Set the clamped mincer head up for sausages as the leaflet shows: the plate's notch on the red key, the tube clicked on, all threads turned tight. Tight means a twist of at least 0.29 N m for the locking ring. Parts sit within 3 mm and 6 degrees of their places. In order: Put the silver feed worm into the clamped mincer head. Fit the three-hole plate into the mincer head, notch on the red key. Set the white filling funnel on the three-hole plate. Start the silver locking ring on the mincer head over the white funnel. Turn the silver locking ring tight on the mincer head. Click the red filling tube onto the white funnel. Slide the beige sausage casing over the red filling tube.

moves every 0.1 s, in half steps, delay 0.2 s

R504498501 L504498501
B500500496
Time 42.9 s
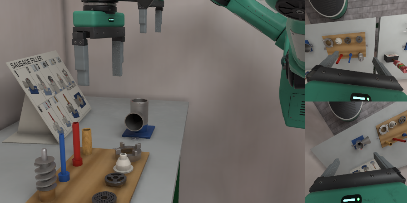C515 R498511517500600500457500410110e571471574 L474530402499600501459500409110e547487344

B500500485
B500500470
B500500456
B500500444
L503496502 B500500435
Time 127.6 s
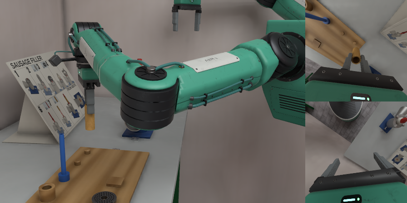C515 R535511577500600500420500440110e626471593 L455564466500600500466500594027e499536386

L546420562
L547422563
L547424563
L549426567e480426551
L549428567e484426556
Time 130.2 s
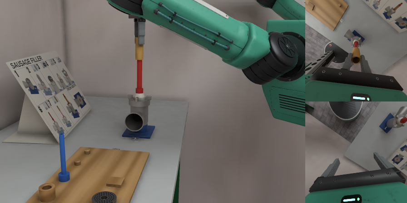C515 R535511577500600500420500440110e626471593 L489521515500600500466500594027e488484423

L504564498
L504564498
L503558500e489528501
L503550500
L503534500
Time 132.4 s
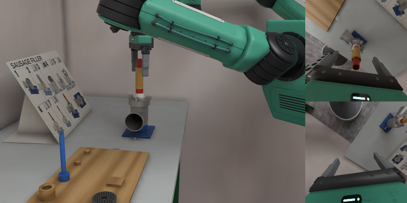C515 R535511577500600500420500440110e626471593 L489545515500600500466500594110e485493422

L503440500
L504434498
L502436488
L501444470
L500452449
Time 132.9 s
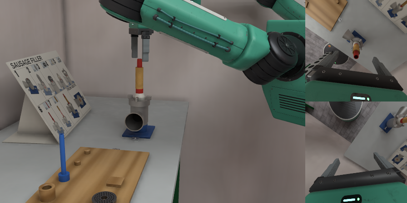C515 R535511577500600500420500440110e626471593 L489532514500600500466500594110e487488422

L500460429e504534450
L501470424
L501478434
L502486453
L501490470
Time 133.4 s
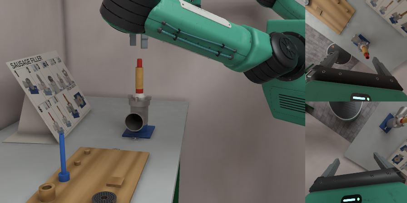C515 R535511576500600500420500440110e626471593 L489521498500600500466500594110e489493411

L502494484
L503498492
hold
hold
hold
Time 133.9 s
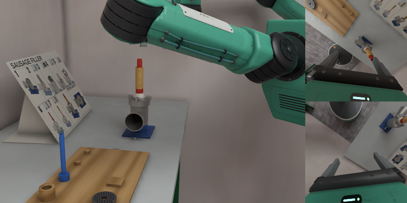C515 R535511577500600500420500440110e626471593 L488520492500600500466500594110e490498406

hold
hold
hold
hold
hold
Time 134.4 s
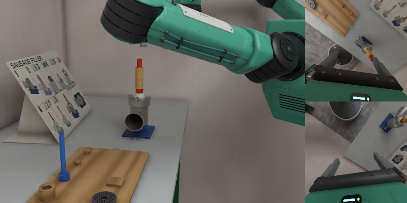C515 R535511577500600500420500440110e626471593 L488520492500600500466500594110e490498406

hold
hold
hold
hold
hold
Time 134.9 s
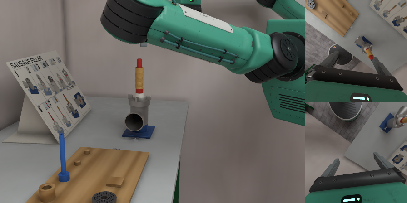C515 R535511577500600500420500440110e626471593 L488520492500600500466500594110e490498406

done
